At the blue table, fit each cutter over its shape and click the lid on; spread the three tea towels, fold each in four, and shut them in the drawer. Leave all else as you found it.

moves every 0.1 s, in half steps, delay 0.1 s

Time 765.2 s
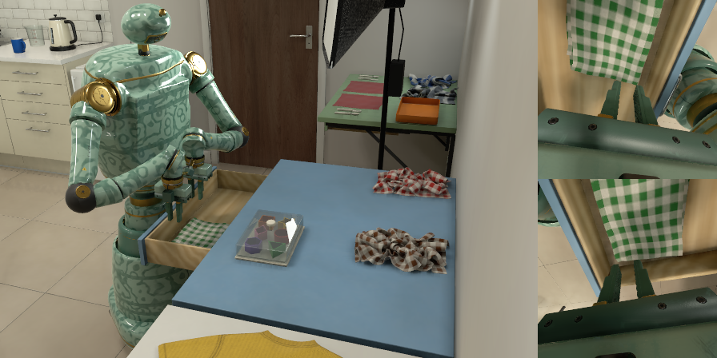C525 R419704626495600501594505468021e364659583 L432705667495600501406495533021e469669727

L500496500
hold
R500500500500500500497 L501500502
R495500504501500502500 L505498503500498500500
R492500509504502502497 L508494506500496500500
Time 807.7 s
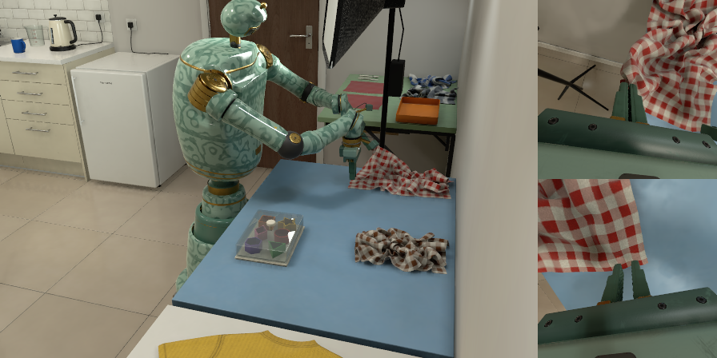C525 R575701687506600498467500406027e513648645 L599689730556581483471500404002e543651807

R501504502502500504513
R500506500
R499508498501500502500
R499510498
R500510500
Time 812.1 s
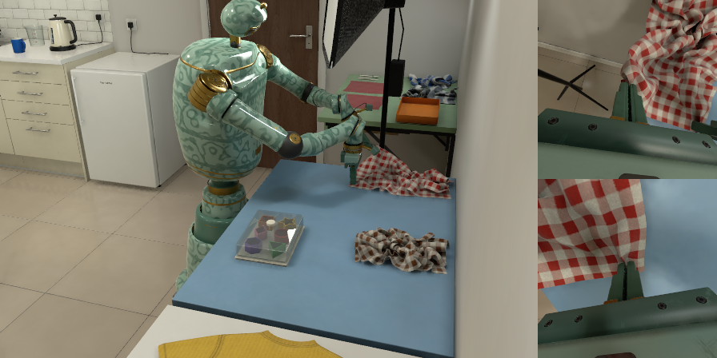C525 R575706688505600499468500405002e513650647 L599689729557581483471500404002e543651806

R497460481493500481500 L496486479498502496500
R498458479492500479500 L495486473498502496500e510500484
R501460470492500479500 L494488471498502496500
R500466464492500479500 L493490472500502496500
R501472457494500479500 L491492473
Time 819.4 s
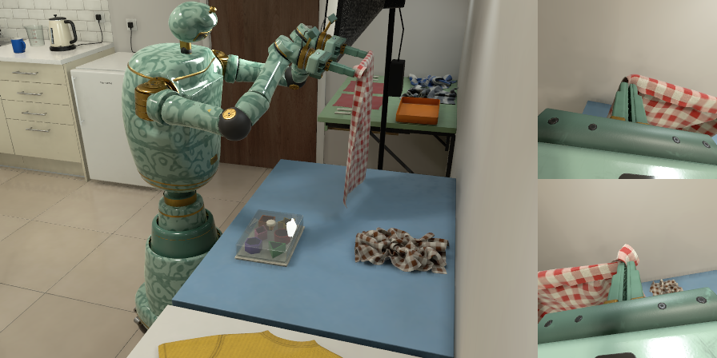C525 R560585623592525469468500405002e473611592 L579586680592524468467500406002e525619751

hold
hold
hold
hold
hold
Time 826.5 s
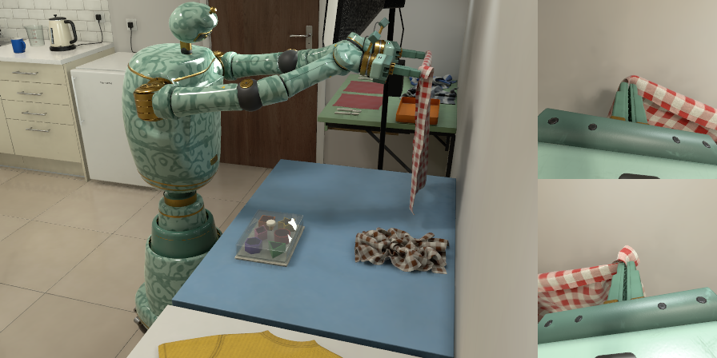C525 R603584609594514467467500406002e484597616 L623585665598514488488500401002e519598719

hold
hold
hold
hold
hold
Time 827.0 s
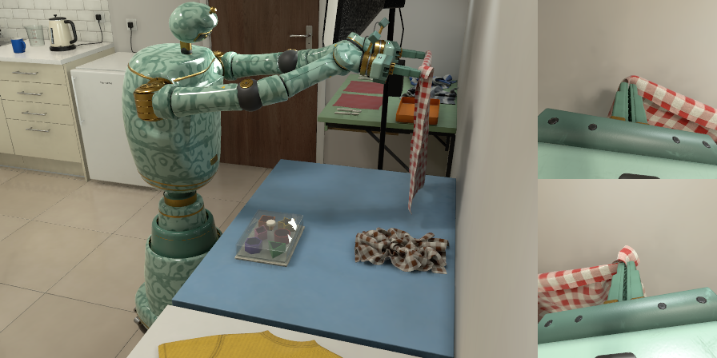C525 R603584609594514467467500406002e484597616 L623585665598514488488500401002e519598719

hold
hold
hold
hold
hold
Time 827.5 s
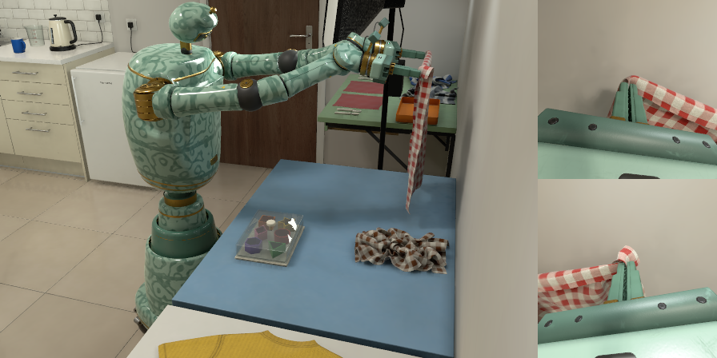C525 R603584609594514467467500406002e484597616 L623585665598514488488500401002e519598719

hold
hold
hold
hold
hold
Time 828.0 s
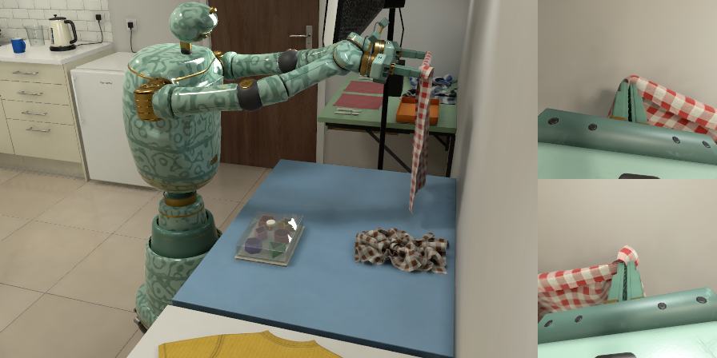C525 R603584609594514467467500406002e484597616 L623585665598514488488500401002e519598719

R498506501 L498506501
R499516503501500502500 L500516500
R501532502 L500532500501500502500
R501546502501500502500 L501546502500502504500
R496556502502500504500 L499556503e512532519
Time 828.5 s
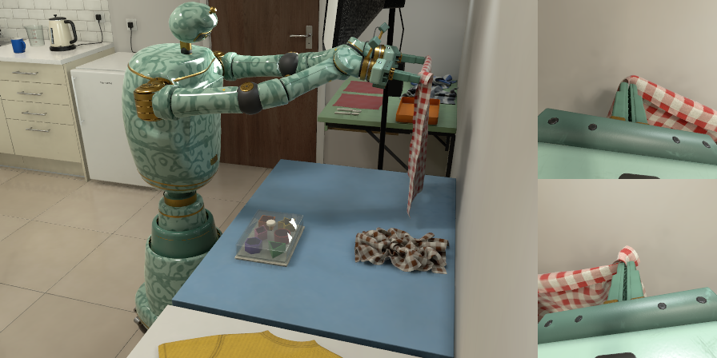C525 R604589609593515468467500406002e484600615 L623590665598515488488500401002e519601720

R491558504503498505500 L493560504500500504500e508536525
R476550510502500508500 L478552509502502508500e512542537
R459540516504500512500e486530458 L460538513501502511500e512542547
R444528519504500513500e480526452 L445528520500502513500e511544548
R436524520504500513500e480526456 L438524524501502515500e507544546
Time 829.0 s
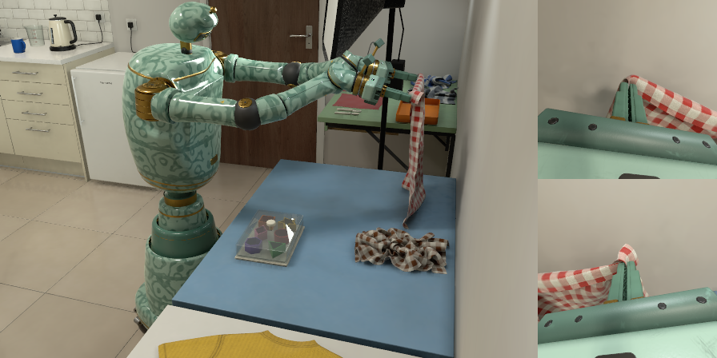C525 R598603612592523468468500405002e481609608 L617604667597522486486500401002e522611729

R435526521506500517500 L436524523504502516500e503538538
R435528521507500519500 L436528523504502518500
R436528523505500520500 L436530525504502521500
R437530522505500520500 L438530524504502521500
R438532519505500520500 L439532521504500521500
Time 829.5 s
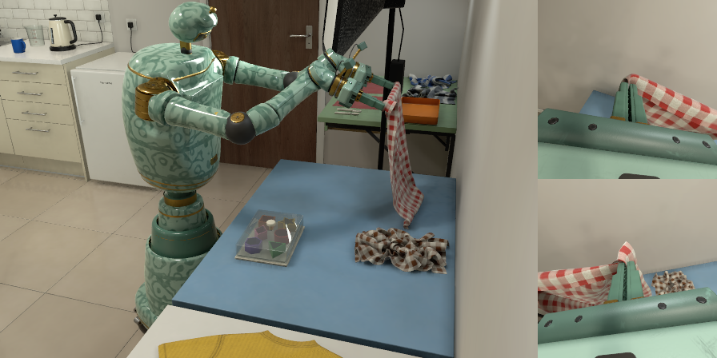C525 R580611618587538470468500405002e476616598 L599612674591538484483500401002e523623740

R438536519505500520500 L439536521504500521500e494530514
R440540519506500521500 L441538520504502521500
R443542520508500521500e490514489 L444542521504502521500
R443544520508502521500 L444544521504502522500
R442544518506502521500 L443544520504502522500
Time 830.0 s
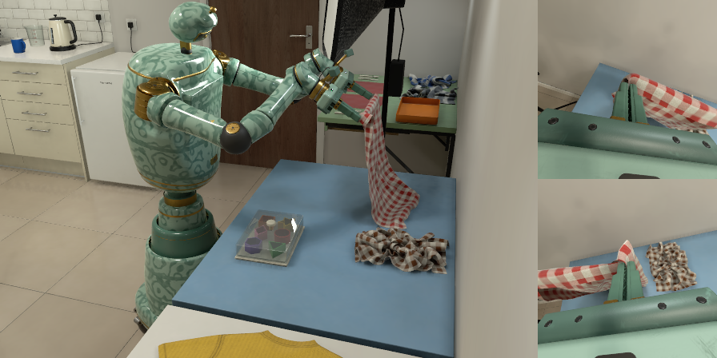C525 R564622624579555474468501405002e473622594 L583623679582555484481500402002e521632744

R443544520506500521500 L443544520504502522500
R443544520506500521500 L444544519504502521500e487532506
R443546520506500521500 L444546519506502521500e487530506
R444548519507500523500 L444550519507502523500e484530504
R445550516507500523500 L446550518505504524500e488522512
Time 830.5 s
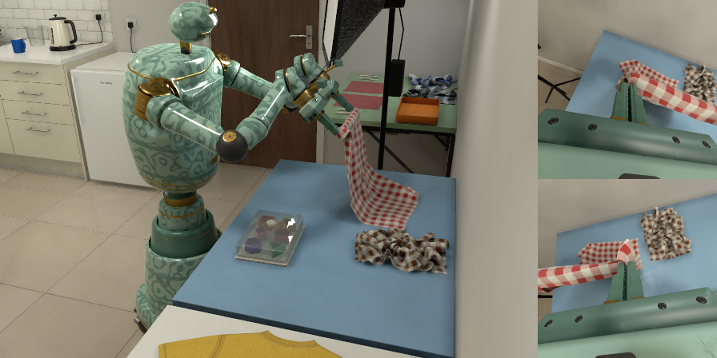C525 R549634629567571478468501405002e470627592 L568635684569571485478500402002e517642746

R446552518507500523500 L448550517505504524500e501500533
R446552518508500525500 L448552517506504526500e511478550
R446550518508500525500 L448552517506504526500e514466555
R446550518508500525500 L446552518506504526500e513464554
R446550518508500525500 L447552520506504526500e511468548
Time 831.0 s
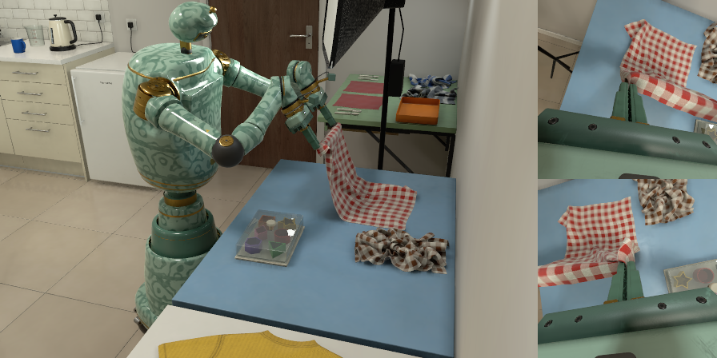C525 R534649634550585483468501405002e467630590 L553649689552585487475500403002e517641756

R448550517507500523500 L447552520506504526500
R448550517507500523500 L449552519506502526500
R448550517508500525500 L450552516508502525500
R452552515508502525500 L452552515509504527500
R453552514508500525500 L453552517509504527500
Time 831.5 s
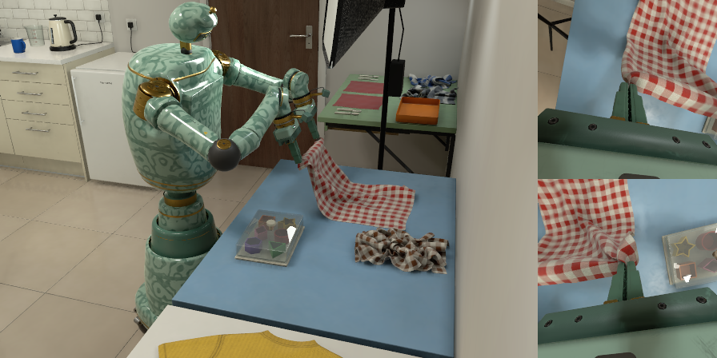C525 R520663639530595490467500405002e464632588 L539664694530595492472500404002e518638765

R452552515508500525500e487524502 L453552517508504525500e487520511
R453550517508500525500 L454552516507504523500
R454550516508500525500 L456550515507504523500
R462542512508500521500 L462542514506502521500
R470532511505500515500 L470532511504502516500
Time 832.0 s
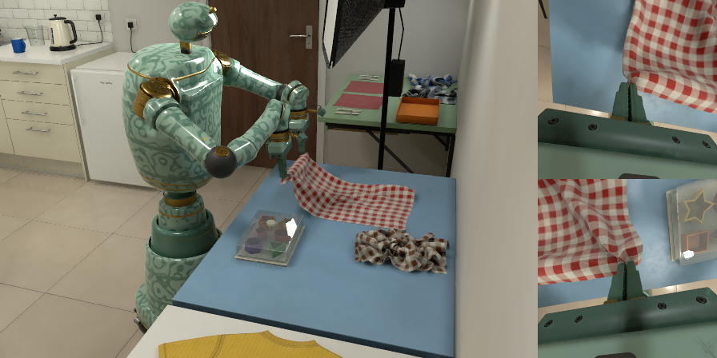C525 R508677643507600498467500406002e462637588 L527678698507600498468500405002e515643768

R479520506503500510500 L479522506503502510500
R487512504503500505500 L487512504503502505500
L495504503502500504500
R498500501 L498500501
hold
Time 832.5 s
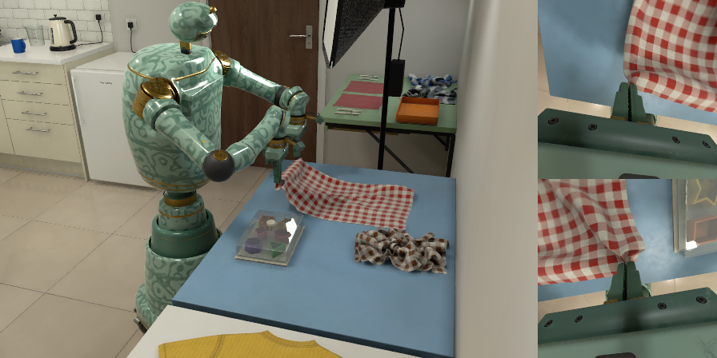C525 R504682645500600501467501406002e460640588 L523682700500600500468500405002e513645769

hold
R498500501501500502500 L498500501502500499500
R498502501503500501500 L498500501504502496500
R498502501507500501500 L496500502510502493500
R496502502509498500500 L496500502513500491500
R495504503512498501500e483520497 L495500503517500489500
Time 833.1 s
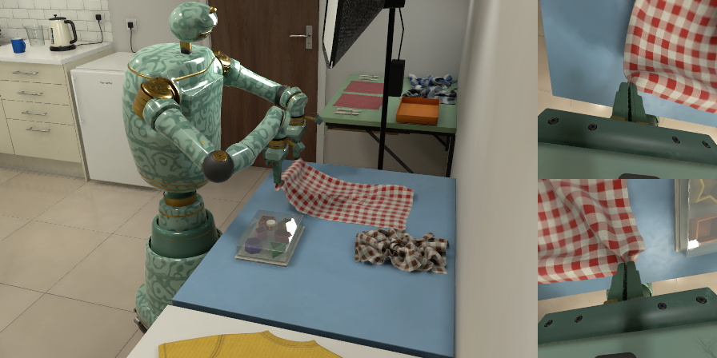C525 R504682645500600503467503406002e459641588 L523683700503600504467504406002e515643768

R495504503513500503500 L495500503518502487500
R495504503513500503500 L495500503520504486500e524460472
R494504505513498500500 L493498504521502488500
R494506505513498500500 L493498504521502488500e525448465
R495504503514500502500 L493500504520502486500e523444462
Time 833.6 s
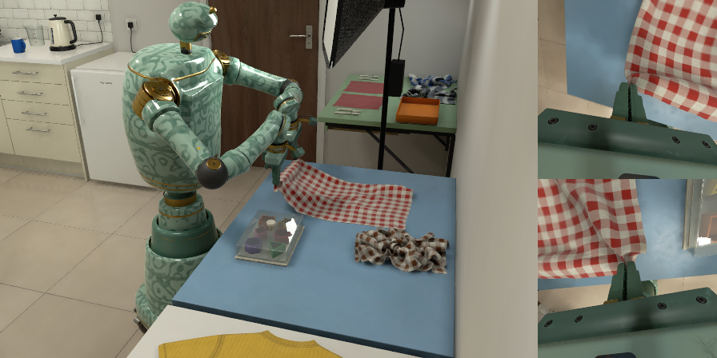C525 R502683646498599515468514406002e455646587 L521683701515597521467525409002e520635761

R496504504514500502500 L495500503520502486500e519446457
R496504504514500502500 L495498503521502488500e514448453
R496504504514500502500 L493500504521502488500e511450450
R496506504513498500500 L493502504519502488500e506452450
R494506505512498501500 L496502504521502488500e502456445
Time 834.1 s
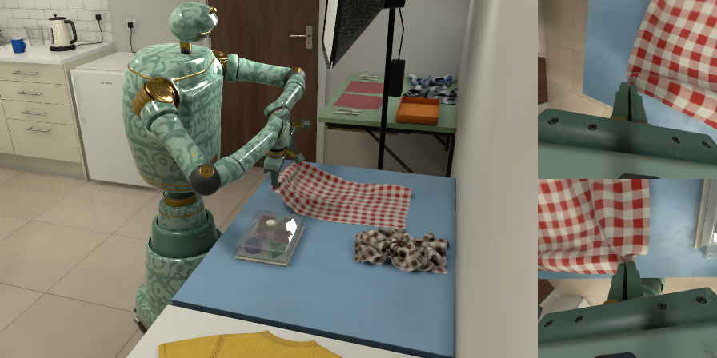C525 R501685647497596527468524408002e450650586 L520683702527589536470544415002e525620748

R496504504513498500500 L497502504521502488500
R496506504513498500500 L496504502521504489500e494472443
R496506504513498500500 L495504503521504489500e491468437
R496506506513498500500 L495504503521504489500
R496506506513498500500 L495504503521504489500
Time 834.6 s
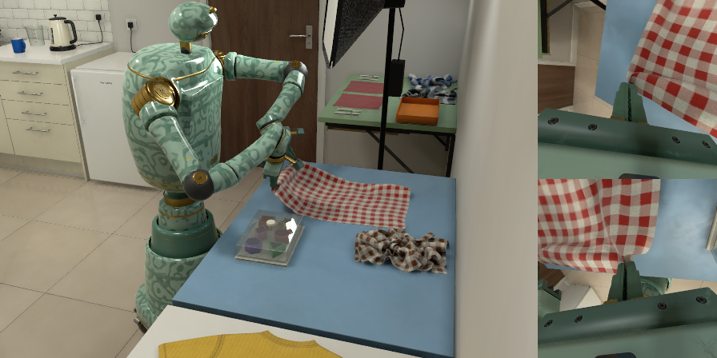C525 R500687648496592540470537412002e445654586 L519684702539575553474564428002e524611733

R498506505513498500500 L495504503519504488500
R496506504513498500500 L495504503519504488500
R496506506513498500500 L495502503521504488500
R498506505513498500500 L495502503521504489500
R498504505512498501500 L496504500518502491500
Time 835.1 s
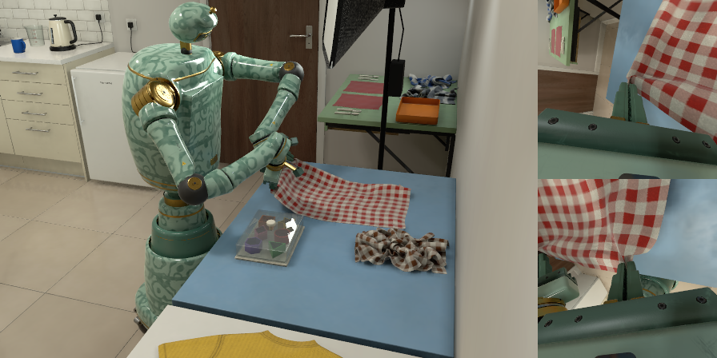C525 R500689650495586551472548417002e441658587 L518686703549559564479579443002e518609718

R497502504509498500500 L496504500513502494500
R497502504506500499500 L496500502509502496500
R496502502504500500500 L498500501505502497500
R498500501
L498500501502500499500
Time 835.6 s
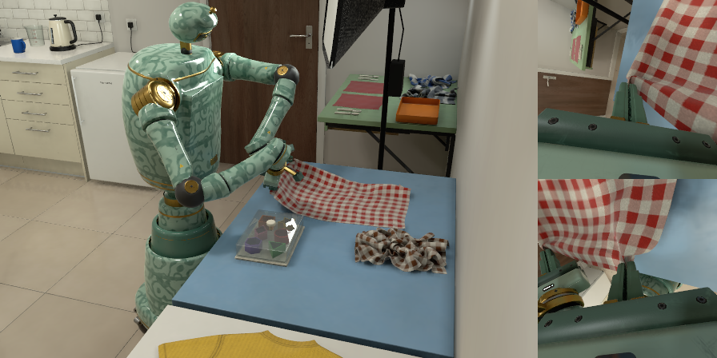C525 R499690650494582558472554421002e439660588 L517686703553548569483586453002e514609710

hold
hold
hold
Le505510511
Le509518518
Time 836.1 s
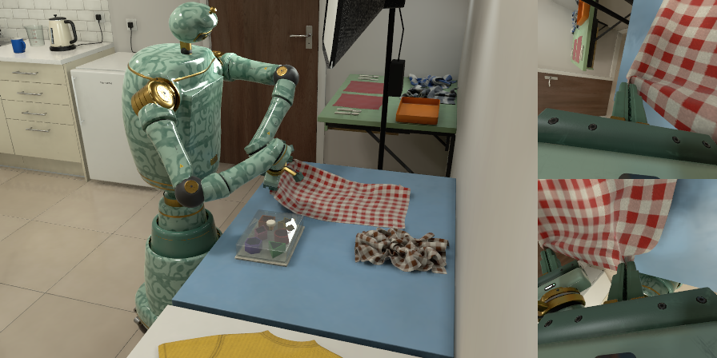C525 R499690650494581558472554421002e439660588 L517686703553548570483587453002e514609709

Le508518516
R498500501 L498502501500498500500
R496502502 L498508501
R491506504503498501500e493510508 L496518502501496502500
R487510506505496502500 L493528504502492504500
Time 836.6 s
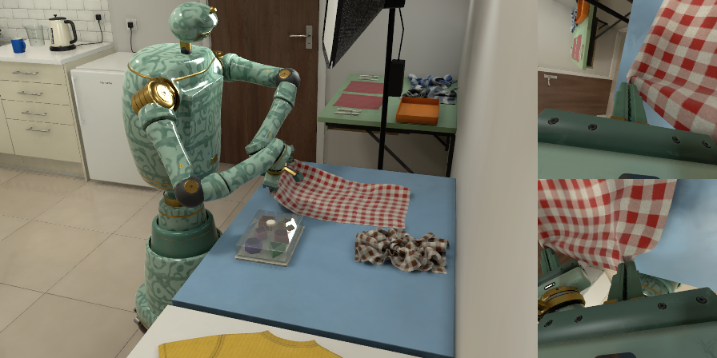C525 R499690651494581558472554421002e439660588 L517687703553548570483587453002e515613712

R487512500501498502500 L494536505501490506500e499540507
R487510491496502500500 L492540506501488506500e499546512
R488508486491502500500 L490538503498488505500e496538509
R489506483491502500500 L489530496496492504500
R489506483489502501500 L488522488492496506500
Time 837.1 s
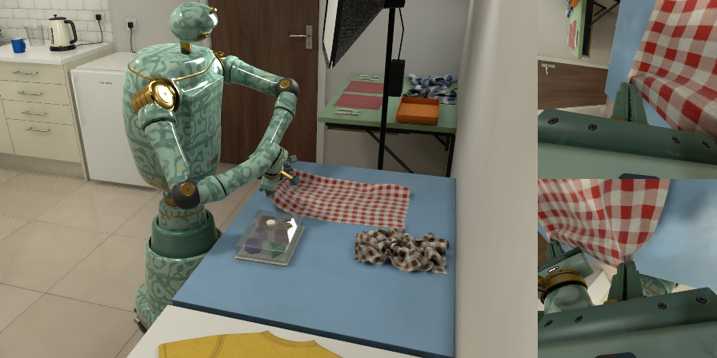C525 R496693650493582556472553420002e436662588 L515697704543550575484586452002e514623713

R490506485489502501500 L488514481487498506500
R494504487488502499500 L489508483485500505500
R494502492490500498500 L490504485483500506500
R495502494491500500500 L492504488483498506500
R495504494489502501500 L493504490486498507500
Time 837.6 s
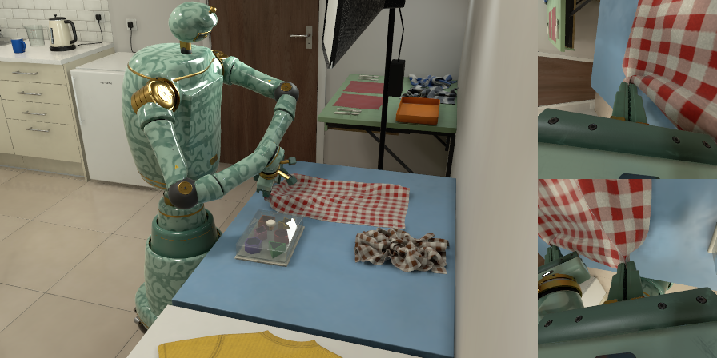C525 R494695646494587549471545416002e434660586 L512701700538561569480579442002e515627717

R495504494489502501500 L493504490486500507500
R495504494490502498500 L492504488485500505500e508500516
R495504494490502498500 L493504490486498507500e507496514
R495504494489502501500 L493504490486498507500e508498516
R497504495489500501500 L494504492484498508500
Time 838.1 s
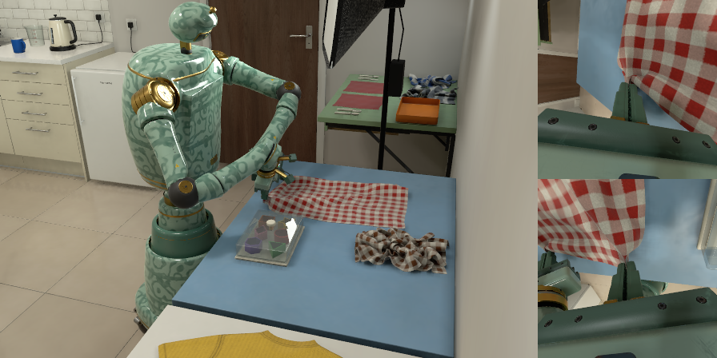C525 R492696644495591540470537412002e435659584 L510702697533572560476568431002e517627722

R496504497489500501500 L496504496484498508500
R497502499490502498500 L496504497486498507500
R497504499490502498500 L496504497486500507500
R497504499488500499500 L496502497485500505500
R499504498488500499500 L499502498485500505500
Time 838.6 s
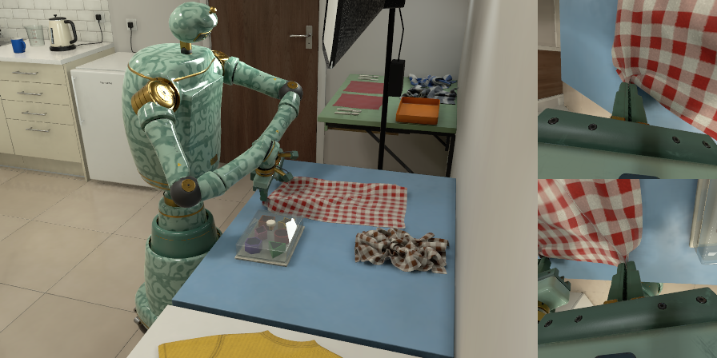C525 R492697643496595531469528409002e436658584 L509703695527583550473556422002e519630729

R497504499491500500500 L497504499484498508500
R497502499491502500500 L497504499484498508500
R496504497488502499500 L497502499486500507500
R496504497488500499500 L497502499486500507500
R497504499490500498500 L498502496486498507500
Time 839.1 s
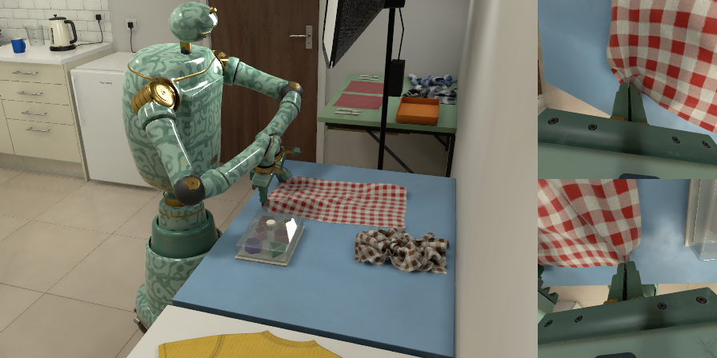C525 R491699643496598521468519407002e439657585 L508704695521590538470542414002e520633739

R498502501490500498500 L498502496486498507500
R497502499491502500500 L497502499485500505500
R497502499494502501500 L497500499488500504500e495516529
R497502499496500500500 L497500499493500504500
L499500498496500502500
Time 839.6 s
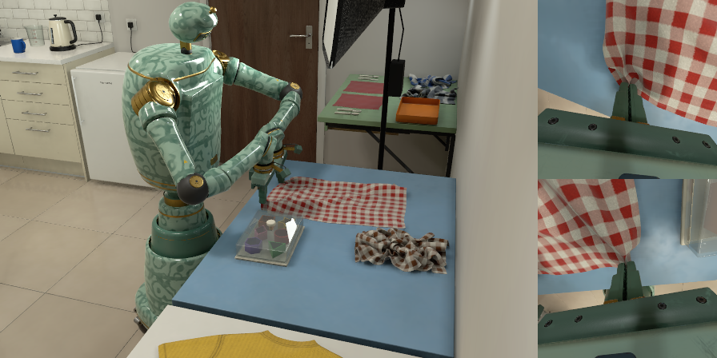C525 R491699643497599513467512406002e441656585 L508705694515595526469529410002e520636747

L500502500498500501500
R500500500498500501500
hold
L498498501
hold
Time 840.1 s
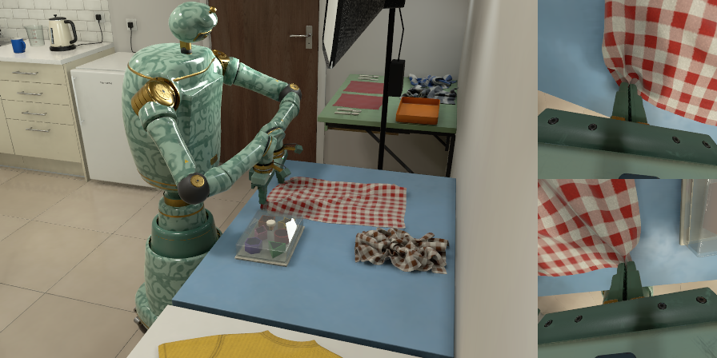C525 R491700642497599512468510406002e442656586 L508705694514596524469527409002e520637748

hold
L500500500498500501500
L500500500498500501510
L498500501496500502506
L498500501495500503500
L500500500494500501505
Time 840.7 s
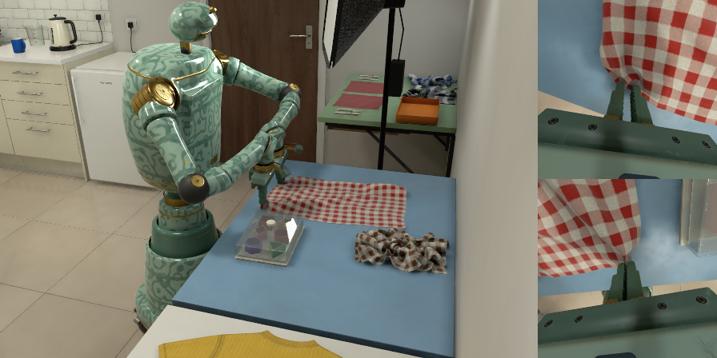C525 R491700642497599512468510406002e442656586 L508705694513596523469526409005e519637749

L500500500494500501508
L498500501493500504500
L499498503493500504504
L499498503493500504500
L501498502493500504504
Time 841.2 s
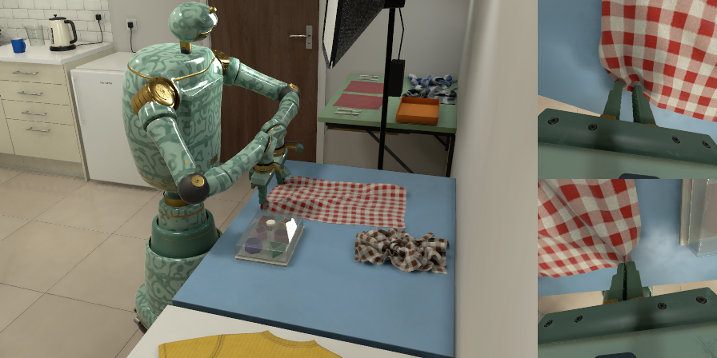C525 R491700642497599512468510406002e441656586 L508705694511598517468519407017e519639754

L501496502495500503500
L499496503496500504504
L499494503493500504500
L501492502493500504505
L501490502493500504500
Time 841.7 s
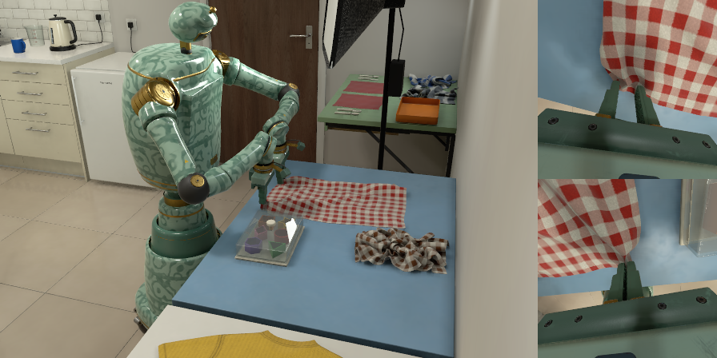C525 R491700642497599512468510406002e441656586 L508704695508599511468513406025e518639759

L502490504494500501504
L504488503494500501500
L503488501493500504504
L503486501493500504500
L504484503494500501500
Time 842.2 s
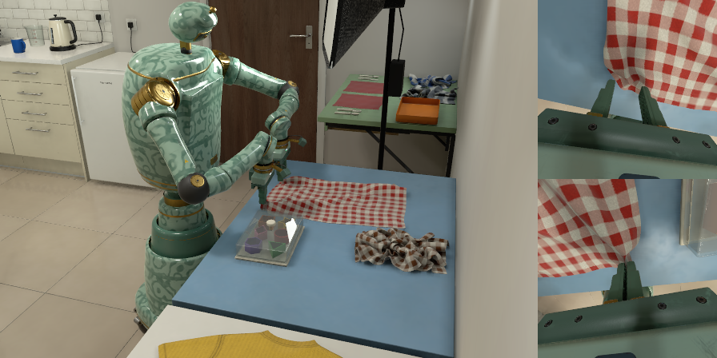C525 R491700642497599512468510406002e441656586 L509702695505600504467505406038e518638763

L504484503494500501500
L503488501495500503500
L503492501
L500494500498500501503
hold
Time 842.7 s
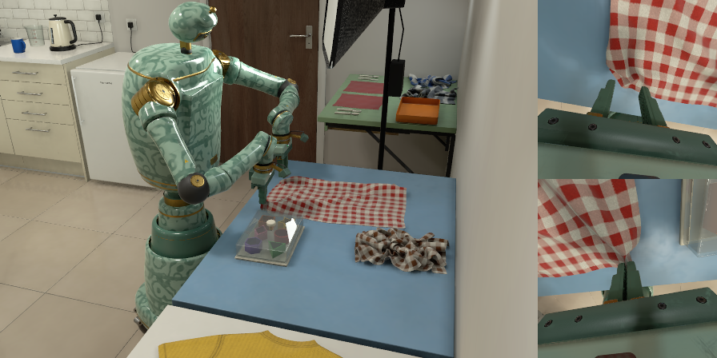C525 R491700642497599512468510406002e442656586 L510698696503600499467500405038e518637767

hold
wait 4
L498500501500502500500
L498502501500504500500
L497502504500504500500
L497502504500506500500
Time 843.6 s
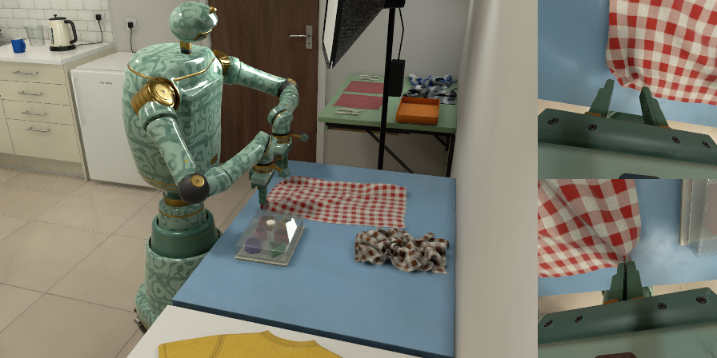C525 R491700642497599512468510406002e442656586 L510698696503600499466500406041e518637767

L497504504500508500500
L497504504503506501500
L497502504503506501500
L497502504500508500500
L496504504500508500500
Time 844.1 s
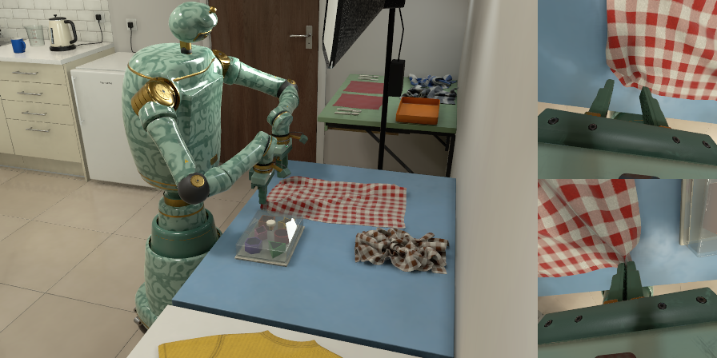C525 R491700642497599512468510406002e442656586 L509699696502600500460501408041e517638768

L497504504500506500500
L497504504501506502500
L497502504501508502500
L496502504500508500500
L496504504500506500500
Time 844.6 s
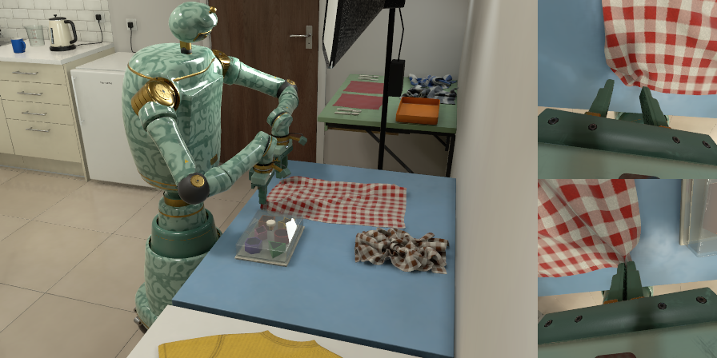C525 R491700642497599512468510406002e442656586 L509700697501600500454500411041e517638769

L497504504500506500500
L497504504501508502500
L496504504501508502500
L496502504500506500500
L497502504500506500500
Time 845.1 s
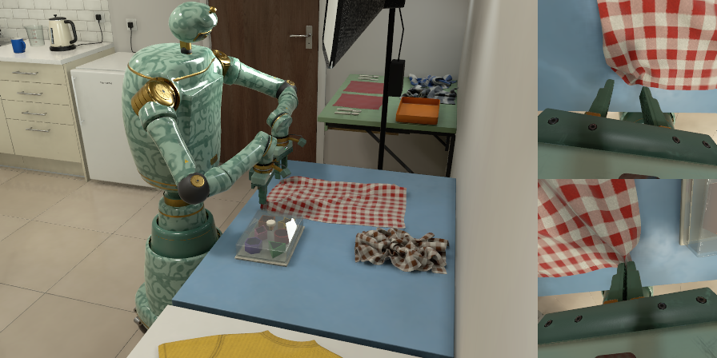C525 R491700642497599512468510406002e442656586 L508702699500600500448500415041e516639770

L496506502500508500500
L498508501500508500500
L499512503500506500500
L501516502500506500500
L502514499500506500500
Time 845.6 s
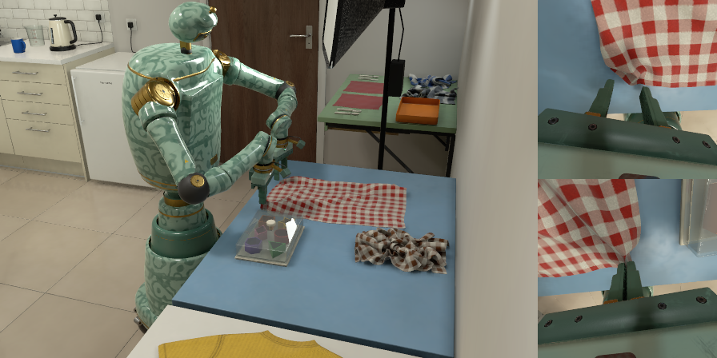C525 R491700642497599512468510406002e442656586 L507704699500600500442500418041e515640770

L504510496500504500500
L510506493
L513502489
L512502492
L508504494
